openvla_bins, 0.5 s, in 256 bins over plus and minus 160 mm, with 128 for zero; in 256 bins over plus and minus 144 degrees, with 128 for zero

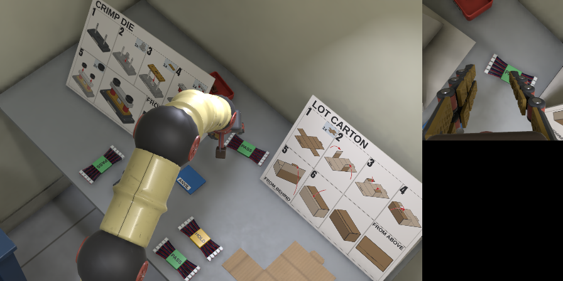R 44 -27 1873, 11 13 99, 99 -2 -10, 50. Base. Camera 2489, 6 -51 -86

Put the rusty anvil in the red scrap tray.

done
